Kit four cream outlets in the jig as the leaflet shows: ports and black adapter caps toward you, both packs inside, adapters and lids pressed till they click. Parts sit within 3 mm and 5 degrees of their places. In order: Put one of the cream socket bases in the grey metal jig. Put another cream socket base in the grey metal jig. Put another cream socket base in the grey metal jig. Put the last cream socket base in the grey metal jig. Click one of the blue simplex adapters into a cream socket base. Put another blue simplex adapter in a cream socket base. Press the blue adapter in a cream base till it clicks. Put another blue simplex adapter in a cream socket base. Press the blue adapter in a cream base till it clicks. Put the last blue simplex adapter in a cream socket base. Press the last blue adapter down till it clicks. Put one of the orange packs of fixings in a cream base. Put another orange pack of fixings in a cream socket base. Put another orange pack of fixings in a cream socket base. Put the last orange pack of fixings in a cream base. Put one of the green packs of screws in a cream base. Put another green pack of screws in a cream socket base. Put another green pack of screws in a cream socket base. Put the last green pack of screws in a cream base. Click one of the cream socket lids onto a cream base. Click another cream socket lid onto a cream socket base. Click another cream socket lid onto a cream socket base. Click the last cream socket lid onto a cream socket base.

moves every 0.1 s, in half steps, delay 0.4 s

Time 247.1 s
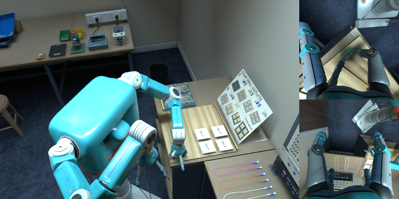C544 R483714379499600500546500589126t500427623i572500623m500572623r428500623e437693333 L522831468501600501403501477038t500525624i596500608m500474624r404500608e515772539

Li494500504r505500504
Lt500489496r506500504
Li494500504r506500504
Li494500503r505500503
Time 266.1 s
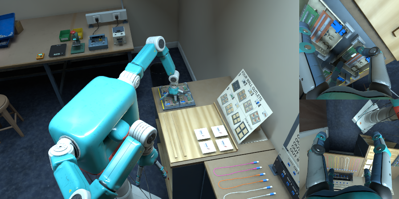C544 R483714379499600500546500589126t500427623i572500623m500572623r428500623e437693333 L524826591501600500516500401047t500530623i597500607m500470623r398500603e494706588

hold
Lt500502501i501500500m500498501r501500501
Lt500512503i495500505m500488503r508500507
Lt500527504i485500512m500475504r518500515
Lt500535500i478500515m500464500r524500517
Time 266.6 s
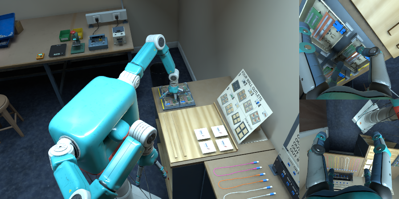C544 R483714379499600500546500589126t500427623i572500623m500572623r428500623e437693333 L523823590501600500516500401047t500530623i597500607m500470623r398500603e494704588

Lt500528497i480500512r522500514
Lm500480496
Lt500508497r507500503
Lt500505499
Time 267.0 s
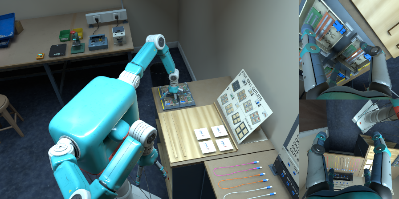C544 R483714379499600500546500589126t500427623i572500623m500572623r428500623e437693333 L523823590501600500516500401095t500555627i586500617m500447627r413500615e494704588

Li499500500
L500490500t500489500i491500500m500508500r509500500
L501474499t500487500i488500500m500511500r512500500
L509472481i489500499m500511499r511500499
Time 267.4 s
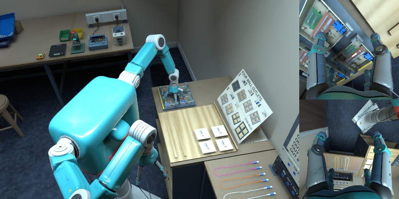C544 R483714379499600500546500589126t500427623i572500623m500572623r428500623e437693333 L523823590501600500516500401126t500572623i573500623m500428624r427500623e494704588

L522484453t500493499i490500499m500510499r511500499
L534496431t500494500i490500500m500510500r510500500
L542498416t500494500i495500500m500505500r506500500
L545498410t500494500i495500500m500505500r504500500
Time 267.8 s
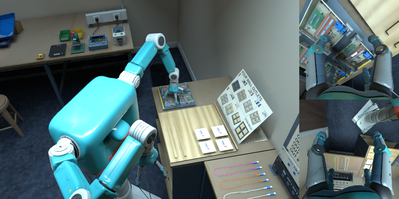C544 R483714379499600500546500589126t500427623i572500623m500572623r428500623e437693333 L524820589501600501516500401110t500561624i562500624m500438624r439500623e494700587

L547498409t500502500i495500500m500505500r506500500
L545498407t500498501i488500500m500512500r513500500
L545498407t500498500i499500500m500501500r500500501
L545498407t500495500i497500500m500503500r502500500
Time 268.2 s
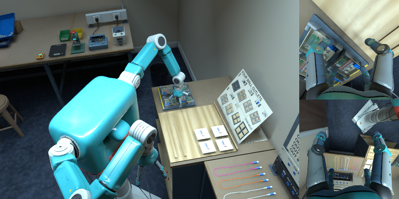C544 R483714379499600500546500589126t500427623i572500623m500572623r428500623e437693333 L533819571501600501516501401094t500554623i553500623m500447623r447500623e496706587

L545498407t500498499i505500500m500495500r494500500
L547498409e543560469
L545498410e546558461
L544496409e543562455
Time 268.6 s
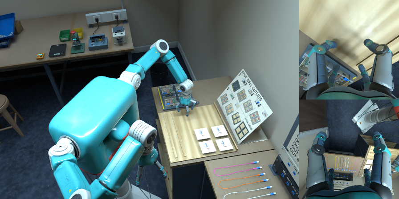C544 R483714379499600500546500589126t500427623i572500623m500572623r428500623e437693333 L543819551501600501516501401086t500552624i548500623m500453623r452500624e501719586

L545498407
L542500413
L535500422
L528500439
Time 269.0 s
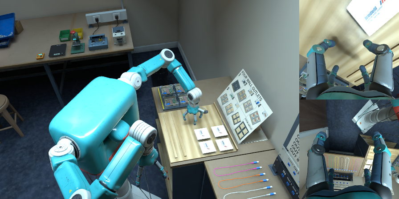C544 R483714379499600500546500589126t500427623i572500623m500572623r428500623e437693333 L553819531500600501516501401088t500551623i551500623m500449623r449500623e510732578

L522504453
L514504471
hold
L500498497
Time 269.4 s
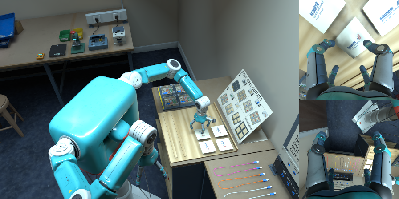C544 R483714379499600500546500589126t500427623i572500623m500572623r428500623e437693333 L562820514500600501517501401089t500551623i551500623m500449623r449500623e518742566

hold
hold
L499522501
L498544504
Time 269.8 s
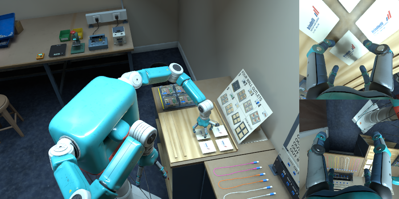C544 R483714379499600500546500589126t500427623i572500623m500572623r428500623e437693333 L564821510501600501516500401089t500551623i551500623m500449623r449500623e520744562

L497540503
L499520501
L499508501
hold
hold
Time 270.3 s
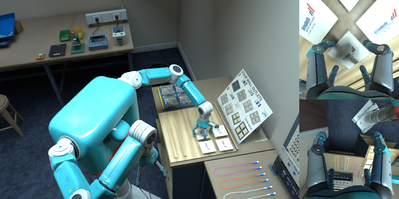C544 R483714379499600500546500589126t500427623i572500623m500572623r428500623e437693333 L564827510500600500517500401089t500551623i551500623m500449623r449500623e520748561

hold
Lt500497500i498500500m500502500r502500500
Lt500493500i492500500m500508500r508500500
Lt500498500i499500500m500501500r501500500
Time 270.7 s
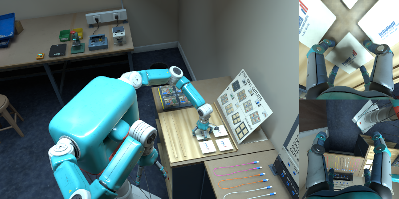C544 R483714379499600500546500589126t500427623i572500623m500572623r428500623e437693333 L564829510501600500516500401089t500551623i551500623m500449623r449500623e520748560

Lt500496500i494500500m500506500r506500500
Lt500492499i489500499m500512499r511500499
Lt500490500i486500499m500515499r514500499
Li488500499m500512499r512500499
Lt500494500i492500500m500508500r508500500
Lt500496500i495500500m500505500r505500500
Lt500498500i497500500m500503500r503500500
Lt500499500i498500500m500502500r502500500
L499488501i499500500m500502500r501500500
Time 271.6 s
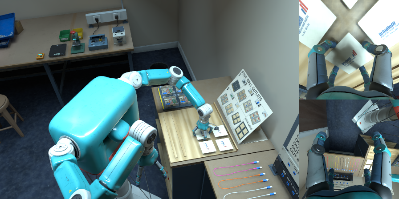C544 R483714379499600500546500589126t500427623i572500623m500572623r428500623e437693333 L564829510501600500516500401082t500547623i548500623m500452623r452500623e520748561

L497470503t500497500i497500500m500504500r503500500
L495456515t500495500i494500500m500506500r506500500
L490454542i492500500m500508500r508500500
L484466571
L480480594i494500500m500507500r506500500
L477492602i495500500m500505500r505500500
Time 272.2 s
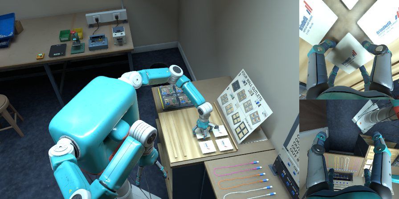C544 R483714379499600500546500589126t500427623i572500623m500572623r428500623e437693333 L563824511501600500516500401083t500548623i548500623m500451623r452500623e519745563

L478496604t500497500i496500500r504500500
L477496605m500504500
L477496605
L475498606i495500500m500505500r505500500
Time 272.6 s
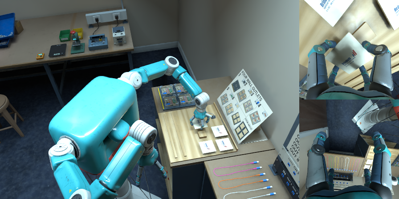C544 R483714379499600500546500589126t500427623i572500623m500572623r428500623e437693333 L560819527501600500516500401082t500548624i548500623m500452623r452500623e514738572

L476498608t500496500i494500500m500506500r506500500
L476498608
L478498607
L478498607
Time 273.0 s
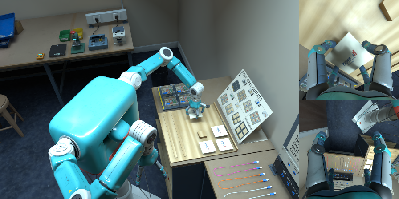C544 R483714379499600500546500589126t500427623i572500623m500572623r428500623e437693333 L555819550501600500516500401083t500548624i548500623m500452624r452500623e506727582

L475496606
L477496605
L478498607
L475498606
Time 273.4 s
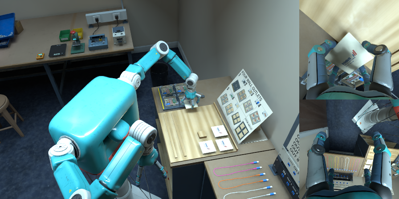C544 R483714379499600500546500589126t500427623i572500623m500572623r428500623e437693333 L550819576501600500516500401083t500548624i548500623m500452624r452500623e498716587

L477498605500502500500
L477498599
L477502588
L484506571
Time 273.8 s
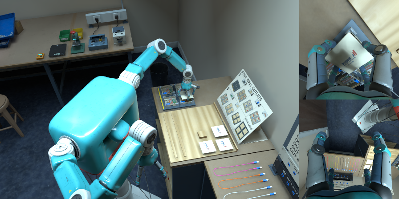C544 R483714379499600500546500589126t500427623i572500623m500572623r428500623e437693333 L545819600501600500516500401083t500548624i548500623m500452624r452500623e495714589

L488510552
L491510532503500500500
L497504511
L500498503
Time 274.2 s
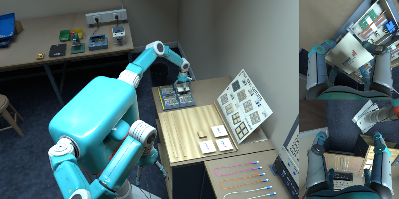C544 R483714379499600500546500589126t500427623i572500623m500572623r428500623e437693333 L541820619501600500515500401083t500548624i548500623m500452624r452500623e492720591

hold
hold
L500508500499502499500
L501518501497502500500
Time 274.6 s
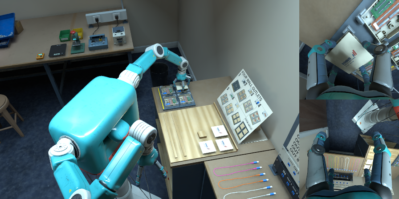C544 R483714379499600500546500589126t500427623i572500623m500572623r428500623e437693333 L540821623501600501515501401083t500548624i548500623m500452624r452500623e492724591

L500518500
L499512501
L499508501
L499508499
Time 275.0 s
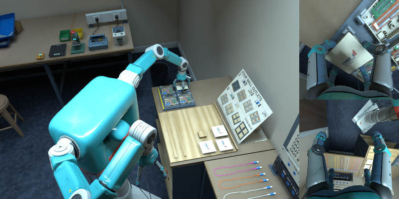C544 R483714379499600500546500589126t500427623i572500623m500572623r428500623e437693333 L540823623501600500515500401083t500548624i548500623m500452624r452500623e492727591

L497508500
L499508501
hold
Li495500500r505500500
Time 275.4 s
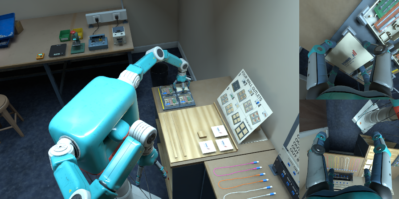C544 R483714379499600500546500589126t500427623i572500623m500572623r428500623e437693333 L540826623501600500515499401083t500548624i548500623m500452624r452500623e492729590

Lm500505500
hold
Lt500497500i497500500m500504500r504500500
L499500501t500499500i499500500m500501500r501500500
L499498501t500501500i501500500m500499500r499500500
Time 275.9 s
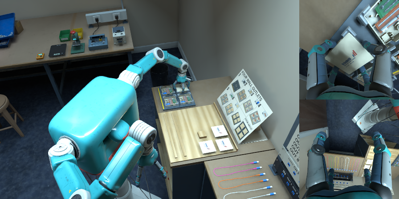C544 R483714379499600500546500589126t500427623i572500623m500572623r428500623e437693333 L540827623501600500515500401082t500548624i548500623m500452624r452500623e492730590

L499494501t500502500i502500500m500498500r498500500
L499488501t500502500i502500500m500498500r498500500
L499478501
L501474504
L515482519i501500500
L529492535
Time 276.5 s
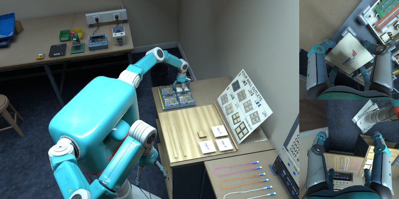C544 R483714379499600500546500589126t500427623i572500623m500572623r428500623e437693333 L540826623501600500515499401085t500549624i549500623m500451623r451500623e492730590

L528502534
L517506522
L507510510
L500514503
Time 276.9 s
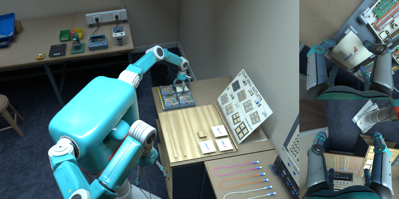C544 R483714379499600500546500589126t500427623i572500623m500572623r428500623e437693333 L542822625501600500515500401087t500550624i550500623m500450623r450500623e492729590

L499516501r499500500
L499520501t500501500
L499522501
hold
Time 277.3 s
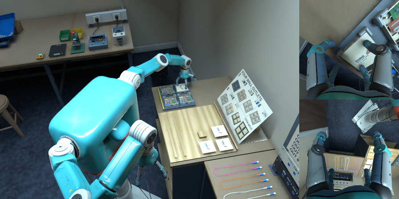C544 R483714379499600500546500589126t500427623i572500623m500572623r428500623e437693333 L546824630501600499515499401087t500550624i551500623m500450623r449500623e498741584

Lt500501500
hold
hold
L499502501r499500502
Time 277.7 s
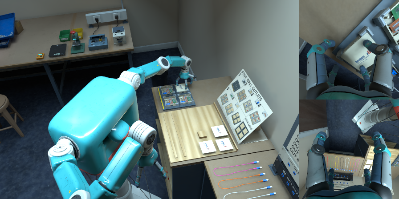C544 R483714379499600500546500589126t500427623i572500623m500572623r428500623e437693333 L546824630500600499515499401088t500551623i551500623m500450623r449500622e500744582

L500484497t500501500
L504470478
L508466449t500499500r500500499
L509476421t500499500
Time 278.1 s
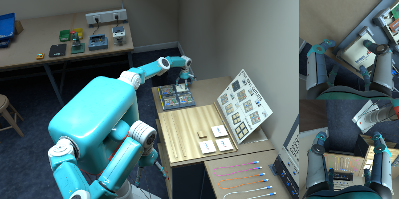C544 R483714379499600500546500589126t500427623i572500623m500572623r428500623e437693333 L546824630500600499515499401088t500551623i551500623m500450623r449500622e500745582

L513490402
L513498396
L515498395
L515496395
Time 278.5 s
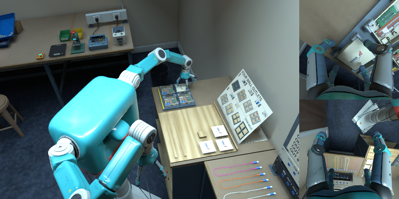C544 R483714379499600500546500589126t500427623i572500623m500572623r428500623e437693333 L547819622501600500515500401088t500551623i551500623m500450623r449500624e495731589

L516496393
L518498395
L516498396
L515498395
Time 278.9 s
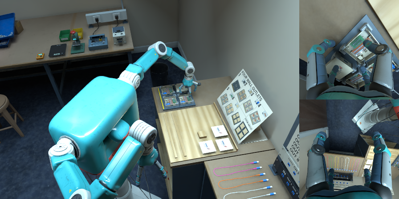C544 R483714379499600500546500589126t500427623i572500623m500572623r428500623e437693333 L551819597501600500515500401088t500551623i551500623m500450623r449500623e497718588

L515498395
L515498395
L515498397
L515498397
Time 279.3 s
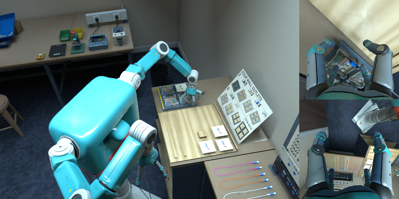C544 R483714379499600500546500589126t500427623i572500623m500572623r428500623e437693333 L554819577501600500515500401088t500551623i551500623m500450623r449500623e499718587

L515498397
L516498396
L516498396
L515496397
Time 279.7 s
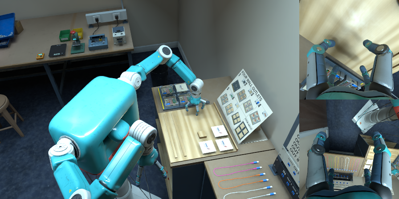C544 R483714379499600500546500589126t500427623i572500623m500572623r428500623e437693333 L558819551501600500515500401088t500551623i551500623m500450623r449500623e506726582

L513496396
L513498396e541534441
L515498397
L516496396
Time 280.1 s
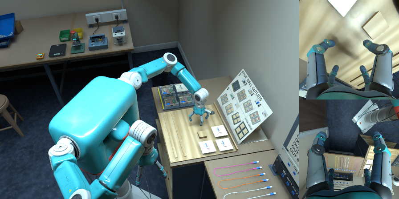C544 R483714379499600500546500589126t500427623i572500623m500572623r428500623e437693333 L561819530501600500515500401088t500551623i551500623m500450623r449500623e512733576

L513498399
L513500407
L511500423500498500500
L509504438
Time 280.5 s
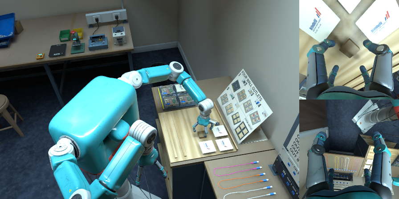C544 R483714379499600500546500589126t500427623i572500623m500572623r428500623e437693333 L565819507500600500515500401088t500551623i551500623m500450623r449500623e521741563

L506506456
L501504477
hold
hold
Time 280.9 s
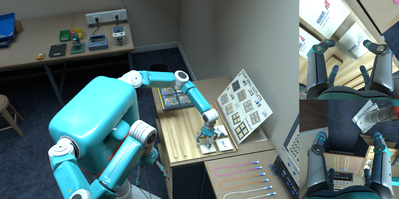C544 R483714379499600500546500589126t500427623i572500623m500572623r428500623e437693333 L567820488500600500516500401088t500551623i551500623m500450623r449500623e527747547

hold
L499520501
L500542503501500499500
L500538503
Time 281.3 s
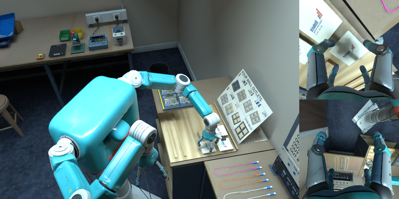C544 R483714379499600500546500589126t500427623i572500623m500572623r428500623e437693333 L568821484500600500516500401088t500551623i551500623m500450623r449500623e529749542

L499520501
L497508500
hold
hold
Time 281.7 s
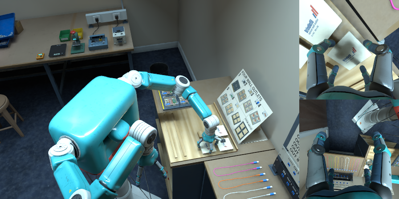C544 R483714379499600500546500589126t500427623i572500623m500572623r428500623e437693333 L568828484501600501516501401088t500551623i551500623m500450623r449500623e528752540

hold
Lt500499500i498500500m500502500r503500501
Lt500495500i492500500m500508500r509500500
Lt500499500i499500500m500501500r502500500
Lt500496500i494500500m500506500r507500500
Lt500492499i489500499m500511499r512500499
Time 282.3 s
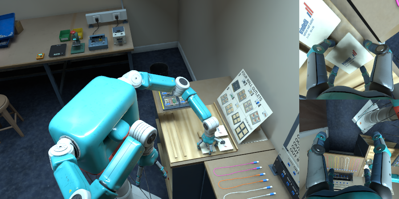C544 R483714379499600500546500589126t500427623i572500623m500572623r428500623e437693333 L568829484501600501516501401088t500551623i551500623m500450623r449500623e527753539

Lt500490500i486500499m500514499r515500499
Lr513500499
Lt500494499i490500499m500509499r510500499
Lt500496500i493500500m500506500r507500500
Lt500498500i495500500m500504500r505500500
Lt500499500i497500500m500502500r503500500
L499488501r503500500
L499470501t500497500i495500500m500504500r505500500
L494458517t500495500i493500500m500506500r507500500
L484456539i492500500m500507500r508500500
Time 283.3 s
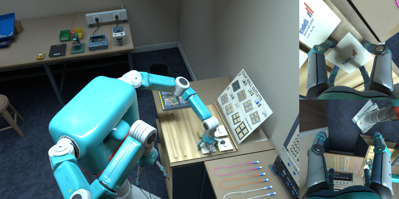C544 R483714379499600500546500589126t500427623i572500623m500572623r428500623e437693333 L568829484501600501516501401083t500549623i548500623m500453623r452500623e527753539

L471464564
L465478583
L459490594i493500500r507500500
L459496597t500496500i494500500m500506500r506500500
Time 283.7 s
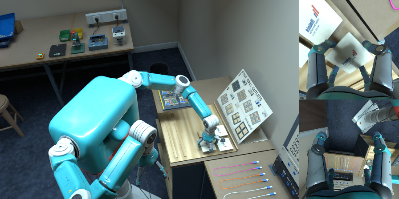C544 R483714379499600500546500589126t500427623i572500623m500572623r428500623e437693333 L568824485501600501516501401083t500549623i548500623m500452623r452500623e528750542

L460498596
L459498597m500505500
L459496597
L460496596
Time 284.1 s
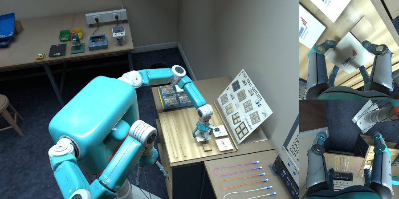C544 R483714379499600500546500589126t500427623i572500623m500572623r428500623e437693333 L561819502501600501516501401082t500549623i548500624m500453624r452500623e522743559

L459498597
L459498597
L459496597
L460496596
